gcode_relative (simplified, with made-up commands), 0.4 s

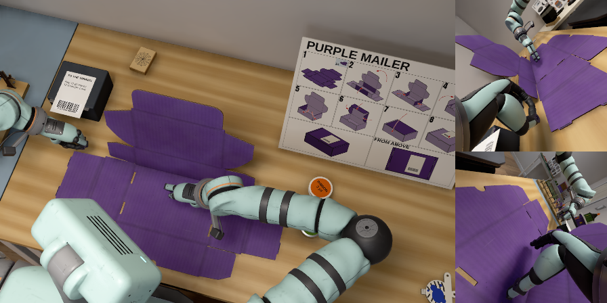R 409 -45 33, 21 0 -98, 3 100 1, 81, tips 13 -11 103, 18 86 105, 3 90 105. L 456 245 49, 3 -18 -98, -20 96 -18, 0, tips 14 -33 89, 17 -41 90, 5 -37 53. Base. Camera 7 -261 1346, 38 12 -92, 27 -96 -1

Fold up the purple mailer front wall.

T1 G91 G1 X0.9 Y0.3 Z15.8 A0.1 B-0.4 C0.0 S80.6
T2 G91 G1 X-0.3 Y0.3 Z16.0 A0.1 B-0.4 C0.0 S0.0
T2 M100 (thumb) -0.9 6.2 2.1
T2 M100 (index) -0.9 -5.1 3.0
T2 M100 (middle) 0.0 -0.2 3.9
